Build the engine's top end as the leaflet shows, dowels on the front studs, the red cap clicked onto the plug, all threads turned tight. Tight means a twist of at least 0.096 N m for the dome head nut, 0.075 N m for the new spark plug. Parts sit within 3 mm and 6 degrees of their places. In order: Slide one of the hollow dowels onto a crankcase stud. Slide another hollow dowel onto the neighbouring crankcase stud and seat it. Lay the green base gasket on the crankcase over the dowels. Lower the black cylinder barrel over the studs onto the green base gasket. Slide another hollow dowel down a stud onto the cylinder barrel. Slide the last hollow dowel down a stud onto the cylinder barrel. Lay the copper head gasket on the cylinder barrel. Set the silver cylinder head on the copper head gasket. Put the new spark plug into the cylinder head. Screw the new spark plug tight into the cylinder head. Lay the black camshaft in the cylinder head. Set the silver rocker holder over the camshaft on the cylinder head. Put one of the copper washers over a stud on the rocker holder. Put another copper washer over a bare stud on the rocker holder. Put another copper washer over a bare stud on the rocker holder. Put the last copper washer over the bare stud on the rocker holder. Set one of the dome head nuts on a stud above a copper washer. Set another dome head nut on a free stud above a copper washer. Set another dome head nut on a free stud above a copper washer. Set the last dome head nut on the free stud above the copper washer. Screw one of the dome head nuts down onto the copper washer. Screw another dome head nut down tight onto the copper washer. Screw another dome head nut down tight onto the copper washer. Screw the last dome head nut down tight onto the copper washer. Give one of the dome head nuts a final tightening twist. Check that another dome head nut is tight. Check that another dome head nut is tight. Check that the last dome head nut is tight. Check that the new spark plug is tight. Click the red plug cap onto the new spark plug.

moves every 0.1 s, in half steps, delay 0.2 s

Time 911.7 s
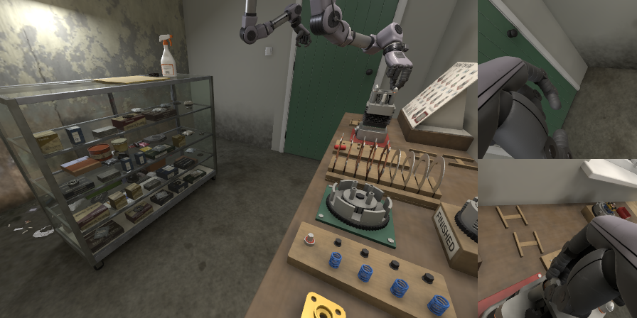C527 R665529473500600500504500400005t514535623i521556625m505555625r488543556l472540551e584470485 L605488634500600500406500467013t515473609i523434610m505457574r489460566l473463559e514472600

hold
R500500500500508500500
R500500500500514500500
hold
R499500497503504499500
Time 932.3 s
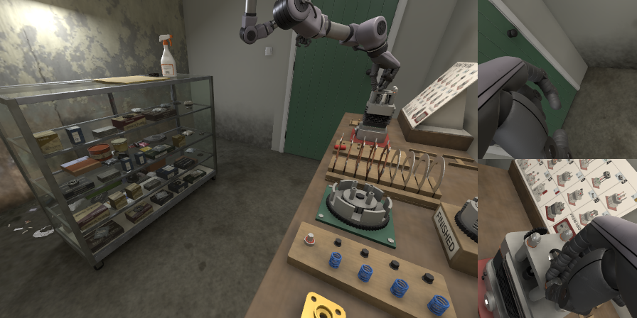C527 R643529468500600500599500515005t512536624i521555625m505557625r488543556l472540550e541468445 L605488634500600500406500467013t515473609i523434610m505457574r489460566l473463559e514472600

R503498497500510500500
R502498496498506499500
hold
Rt512538479
hold
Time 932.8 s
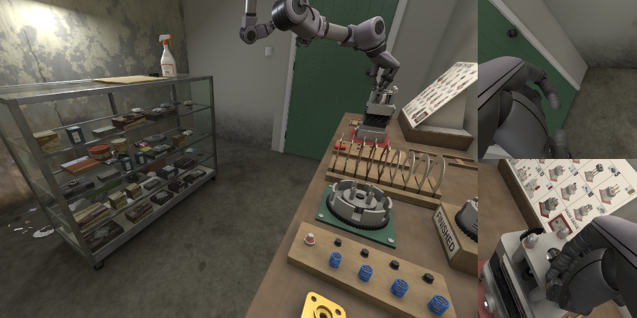C527 R643529468500600500600500507005t511536624i521555625m505557625r488543556l472540550e540469448 L605488634500600500406500467013t515473609i523434610m505457574r489460566l473463559e514472600

R503498497500502500500
R503498497500508500500
R502498496500512500500
R502498496499510502500
Rt513538479m500480488
hold
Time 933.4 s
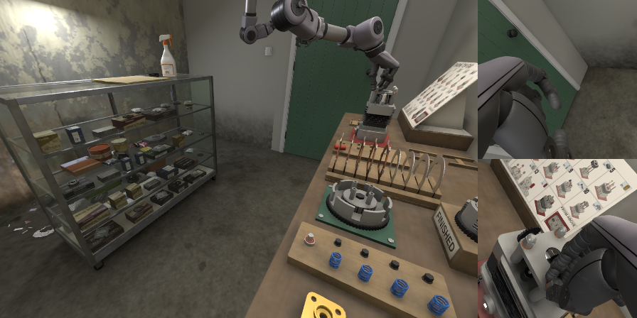C527 R643529468500600501600500502005t512536624i521555625m505558626r488543556l472540550e540469449 L605488634500600500406500467013t515473609i523434610m505457574r489460566l473463559e514472600

hold
R502498496500506500500
R502498496500512500500t514539478
hold
hold
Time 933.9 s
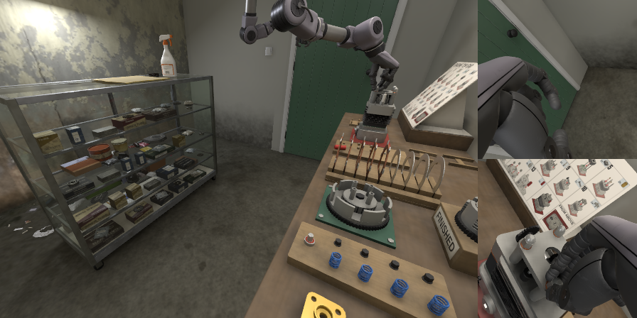C527 R643529468500600501600500497005t512536624i521554625m505558626r488543556l472540550e540470451 L605488634500600500406500467013t515473609i523434610m505457574r489460566l473463559e514472600

R502498496497508501500
R503498497497512501500
R502498496500510500500
hold
R495502496499502502500t497524486i498481491m500482490
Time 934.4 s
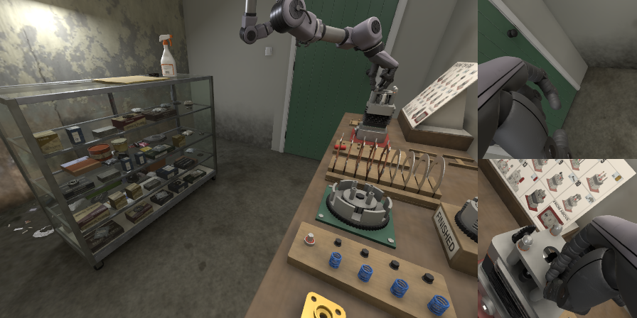C527 R644529468501600500600499491000t524550619i521554625m505555624r488543556l472540550e540470453 L606488634500600500406500467013t515473609i523434610m505457574r489460566l473463559e514472600

Rm500487493
R491504500
R489500499i498478490
R489492499
R488484501
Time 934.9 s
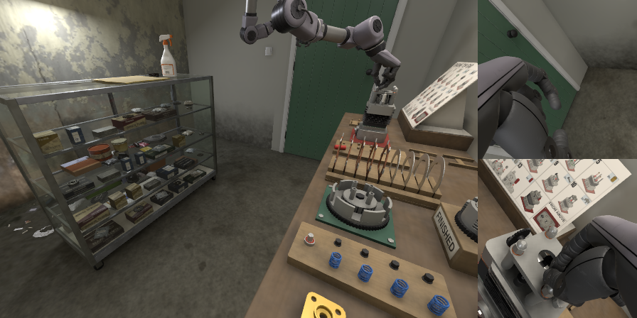C527 R644528468501600500600499490000t524551619i521557626m505550623r488543556l472540550e540470453 L606488634500600500406500467013t515473609i523434610m505457574r489460566l473463559e514472599

R492478503t499522486
R497478503t500524485i498474489m500495498
R501480498m500499501
Rm500500501
R500498500t501524485i498473488m500499500
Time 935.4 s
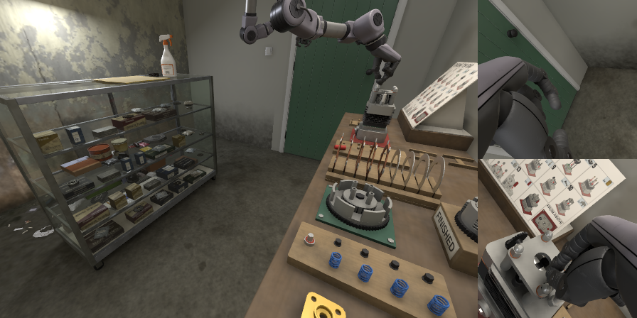C527 R643523468500600500599500490000t520552619i521558627m505537616r488543556l472540550e539470452 L605488634500600500406500467013t515473609i523434610m505457574r489460566l473463559e514472600

hold
Rt501524484
Rt500517489i498478491m500503501r500501498l500501499
Rt498509494i499482494m500506504l500501498
Rt497501498i499487497m500509506r500501498
R500502500t496493501i499492498m500510506r500501498l500501498
Rt497492502i500495499m500509505r500500501l500500501
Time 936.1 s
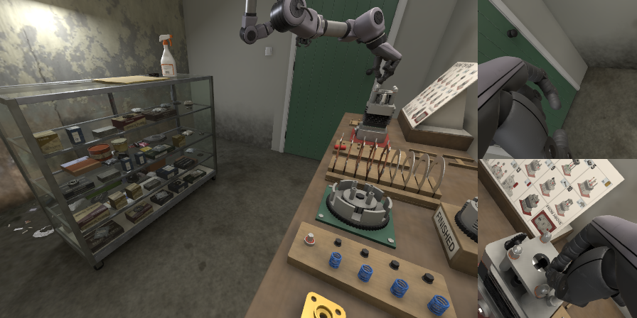C527 R643522468500600500599500490000t518550620i521557627m505542620r488544554l472541549e539470451 L605488634500600500406500467013t515473609i523434610m505457574r489460566l473463559e514472600

Rt497494501r500499503l500498503
Rr500498504l501498505
Rt498498500r500498504
Rt499500500m500501500r500499503l500499503
Rt501515494i499491496m500493496r500499502l500499502
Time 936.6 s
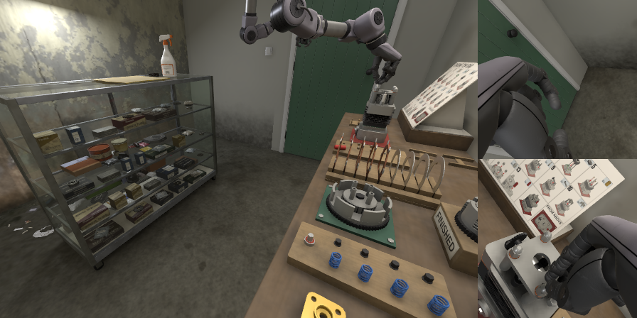C527 R643523468500600500599500490000t515542621i521553626m505550624r488542557l472540552e539470451 L605488634500600500406500467013t515473609i523434610m505457574r489460566l473463559e514472600

R499500502t503528485i499484492m500487491r500500501l500500501
Rt499491502i500501500m500501501r500499507l500499506
Rt499491502m500502502
Ri500501501r500499505
Rt499495501
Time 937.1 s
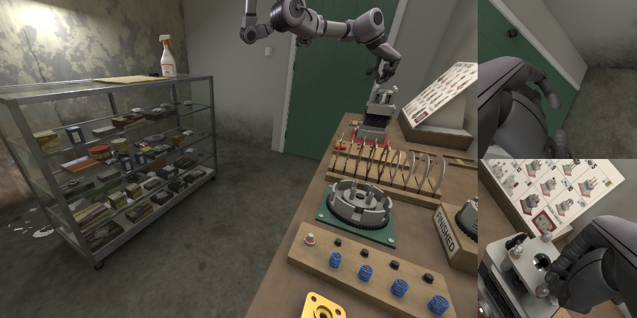C527 R643523468500600500599500490000t515541621i521553626m505550624r489540565l473538559e539470452 L605488634500600500406500467013t515473609i523434610m505457574r489460566l473463559e514472600

Rm500503500
Rt500495501i501508500m500509500
Rt501493501i501511499m500512500
Rt501491501i501515500m500513500
Ri501508500
